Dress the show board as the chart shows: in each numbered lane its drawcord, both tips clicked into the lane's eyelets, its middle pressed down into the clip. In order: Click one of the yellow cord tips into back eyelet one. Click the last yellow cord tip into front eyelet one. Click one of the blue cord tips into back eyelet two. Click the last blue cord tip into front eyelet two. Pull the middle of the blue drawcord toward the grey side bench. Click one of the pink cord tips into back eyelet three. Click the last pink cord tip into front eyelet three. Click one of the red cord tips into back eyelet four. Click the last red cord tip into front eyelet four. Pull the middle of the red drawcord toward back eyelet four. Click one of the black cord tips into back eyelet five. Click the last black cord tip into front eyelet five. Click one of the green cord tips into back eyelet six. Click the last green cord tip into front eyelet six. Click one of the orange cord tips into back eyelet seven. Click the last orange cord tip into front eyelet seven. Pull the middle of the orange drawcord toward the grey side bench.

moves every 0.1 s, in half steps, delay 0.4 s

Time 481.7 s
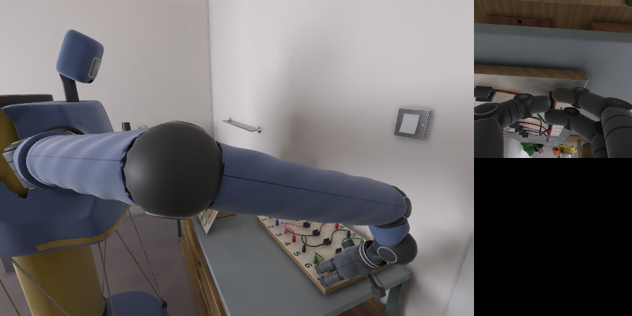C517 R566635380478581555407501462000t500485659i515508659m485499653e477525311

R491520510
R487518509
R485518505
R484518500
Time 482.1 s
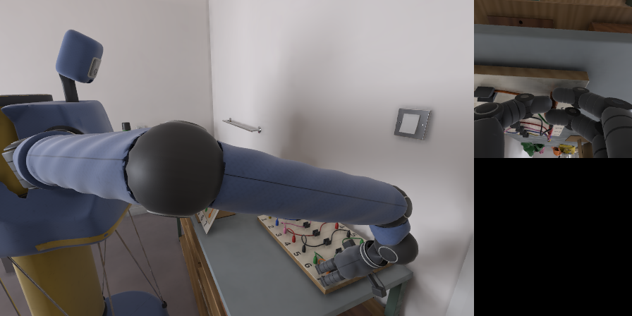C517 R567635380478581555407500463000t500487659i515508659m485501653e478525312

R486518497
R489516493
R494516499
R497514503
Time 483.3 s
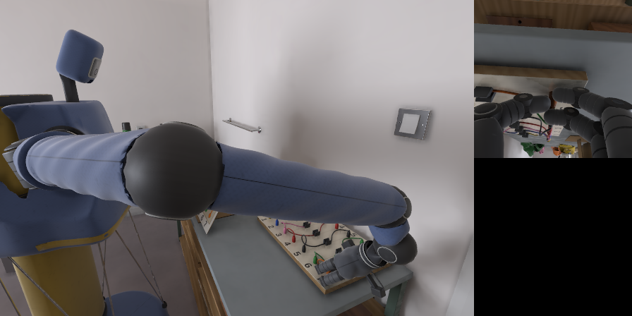C517 R566635380478581555407500463000t500485659i515508659m485498653e477525311

R494512499
R494516499
R494520499
R494520501
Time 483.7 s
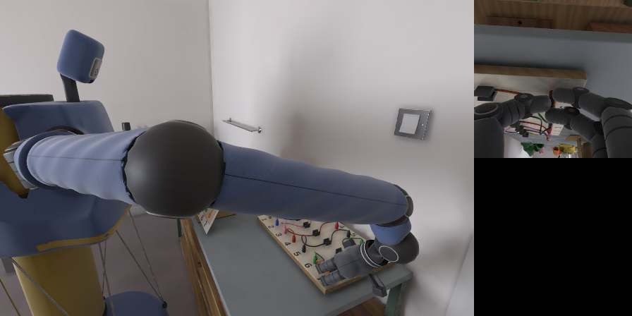C517 R566635380478581555407500462000t500486659i515508659m485500656e477524311

R493520502
hold
hold
R494514501t500503498i500501500m500504505
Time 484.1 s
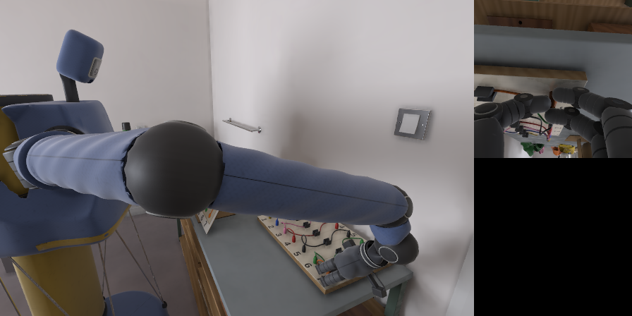C517 R566635380478581555407500462000t500486659i515508659m485500655e477524311

R494510501t500498499i500506501m500512506
R494504501t500492500i500512501m500519506
R494496501t500490500i500513501m500518505
R494480501t500493500m500519506
R497464503499498498500m500521506
R508452508491494496500
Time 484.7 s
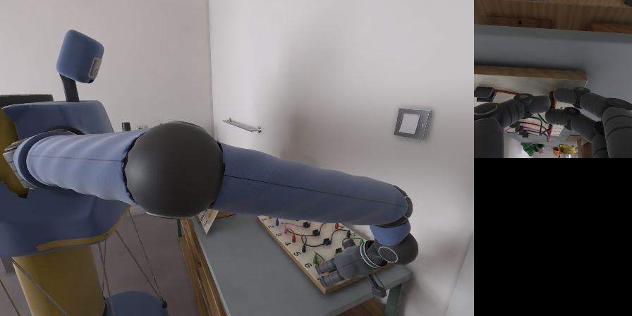C517 R566635380478581555407500462000t500485658i515512659m485501654e477525311

R523454516481490491500m500503501e530468554
R539466526474486488500m500497500e545466581
R549482526467482484500e553472597
R560488533458478480500m500497499e557468616
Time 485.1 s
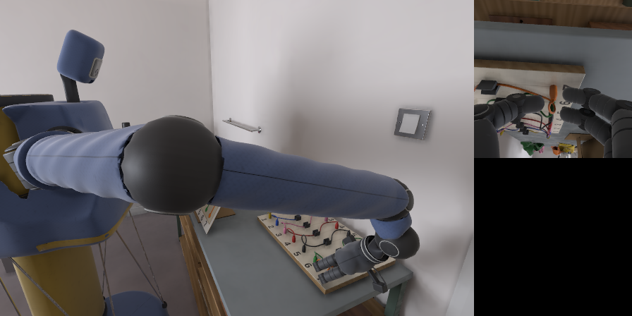C517 R567631380478581554408500462024t500476658i515522660m485524660e477522311

R567490537453474474500e553468624
R563490536457474473500e543470613
R555490529463478475500e530474591
R539492519472486479500e520486562
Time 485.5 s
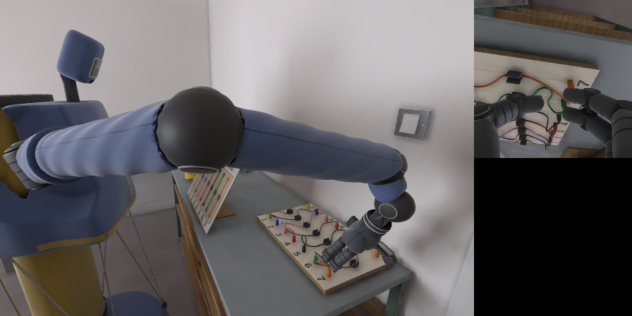C517 R576625383482592535412501452025t500476658i515523660m485524661e483514324

R525494514481490485500e515500541
R513496507e509510521
hold
hold
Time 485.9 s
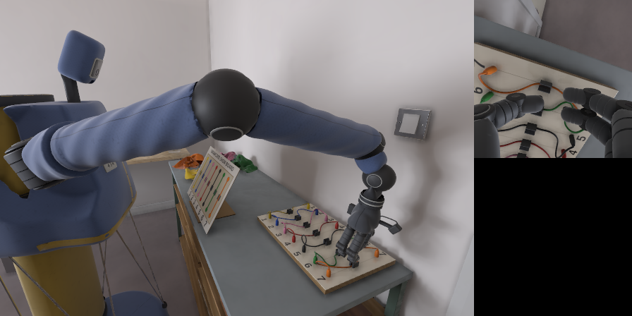C517 R589624389495600506422500438024t500476658i515523660m485523660e491507344

hold
R497514503
R497534503
R498546501e513546499
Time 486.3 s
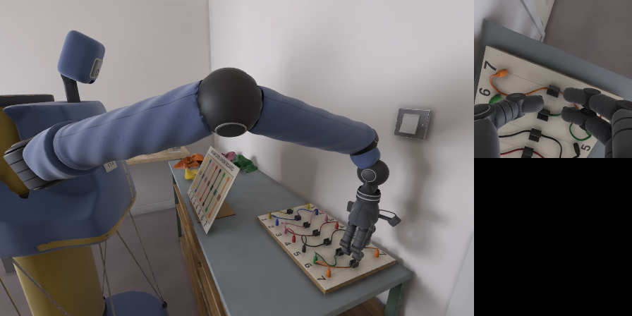C517 R592624390500600500423500436024t500476658i515523660m485523660e492506349

R498542500e512554493
R496534499e510546494
R495526503
R497518503
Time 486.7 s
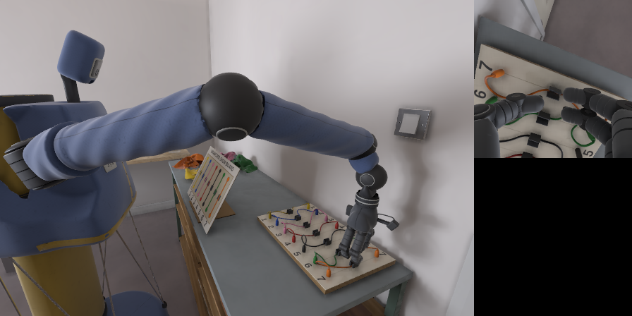C517 R592629390500600500424500436024t500476658i515523660m485523660e493508349

R497514503
R498508501
R498502501
hold
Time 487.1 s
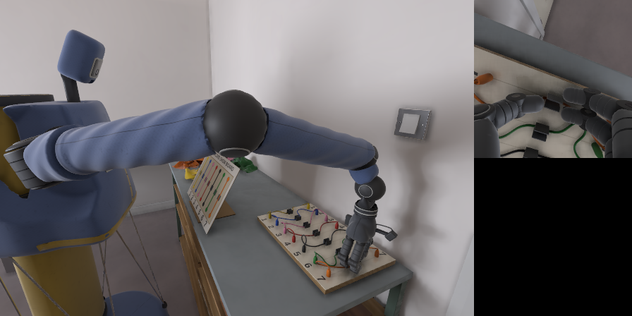C517 R591636390500600500423500436024t500476658i515523660m485523660e494516347

Rm500500501
R498498501t500495501i500505500m500505501
R498482501t500485502i500513502m500516503
R498462501t500478510i500520514m500528516
R497436503t500476516i500518516m500524517
R495416503t500489513m500509510
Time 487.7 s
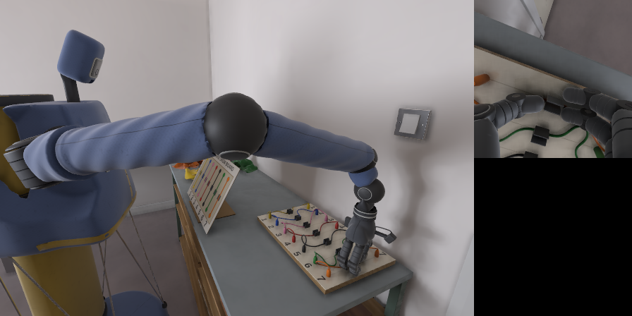C517 R591638390500600500423500436024t500476658i515523660m485523660e495517347

R498400501t500499507m500498503
R498392501t500502502
R497384503t500503499
R493380503t500501499m500499500e488442526
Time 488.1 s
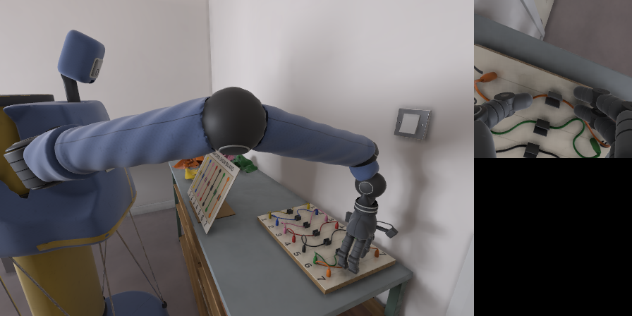C517 R591631390500600500423500436068t500454669i515543673m485548674e493513347

R486382507e484438525
R477384511e477426527
R459394517e470428513
R443404523e466436498
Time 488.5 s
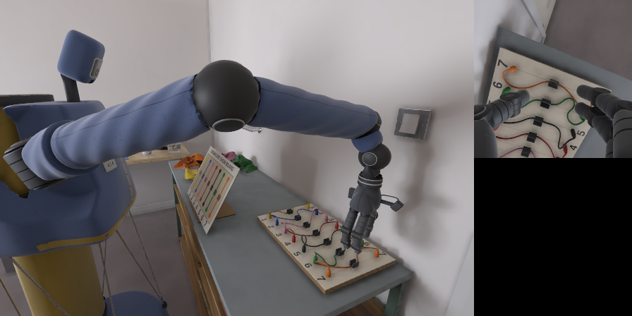C517 R591610390500600500423501436071t500452676i515546677m485546677e490502347

R433432529e463444489
R431458529e466454486
R443480523e479476485
R461492517e491494487
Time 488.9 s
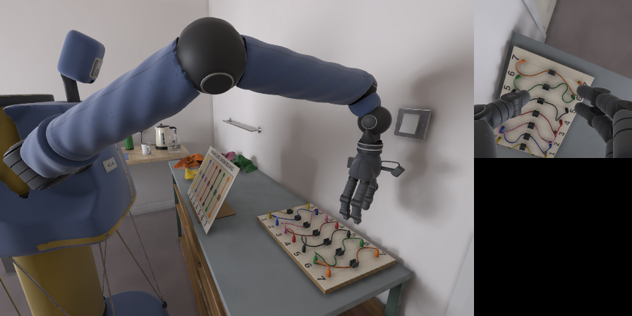C517 R587586392500600500423501436070t500453675i515546677m485546677e484485349

R481498510
R493498504
R495496503500500500500
hold
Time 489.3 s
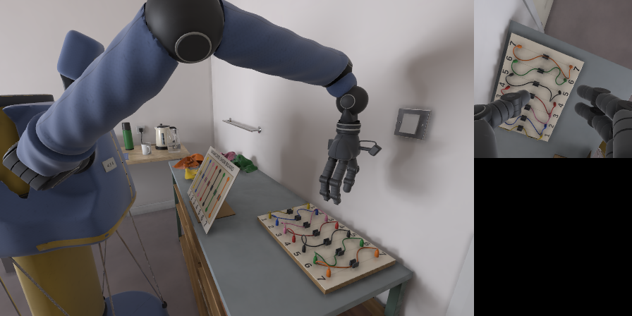C517 R574576397501600500423500436070t500453675i515546677m485546677e476475345

hold
hold
hold
hold
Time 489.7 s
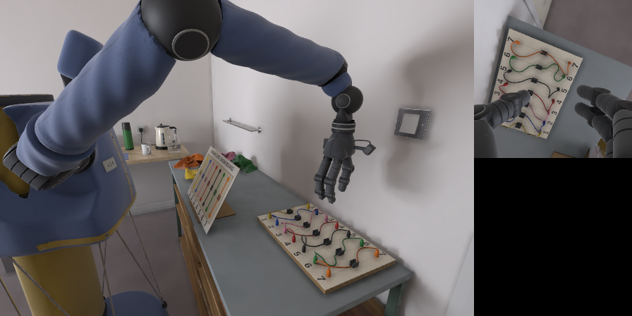C517 R572576398500600500423500436070t500453675i515546677m485546677e475474344

hold
hold
hold
hold
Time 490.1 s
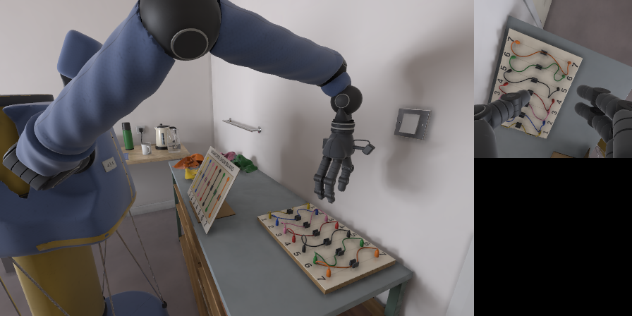C517 R571576398500600500423500436070t500453675i515546677m485546677e475474344

hold
hold
hold
hold
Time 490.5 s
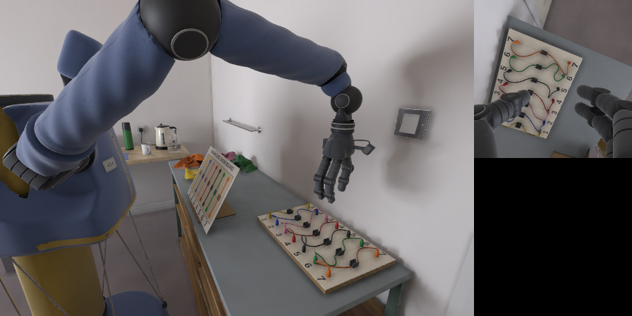C517 R571576398500600500423500436070t500453675i515546677m485546677e475474344

done
